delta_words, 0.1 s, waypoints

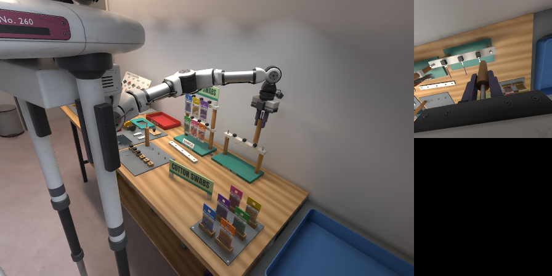R 280 337 861, -2 100 -1, 70 0 -72, 23. Base. Camera 1404, 4 45 89, 100 -10 0

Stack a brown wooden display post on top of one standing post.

R right 39 down 9 near 6 tipaway 0 close 23 B500500500
